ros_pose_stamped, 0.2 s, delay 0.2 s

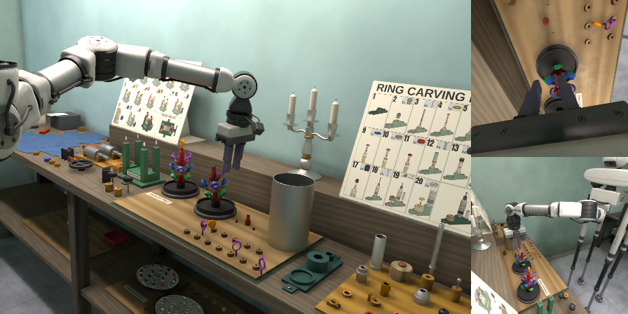R 810 -117 150, 0 10 -100, -99 10 1, 29. Camera -34 -705 461, 80 54 -27, 58 -81 7
pose: {position: {x: 0.8097, y: -0.1168, z: 0.1505}, orientation: {x: -0.670, y: 0.741, z: 0.036, w: 0.035}}
gripper: {position: 0.0286}

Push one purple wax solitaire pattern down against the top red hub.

pose: {position: {x: 0.8090, y: -0.1261, z: 0.1516}, orientation: {x: -0.669, y: 0.739, z: 0.053, w: 0.057}}
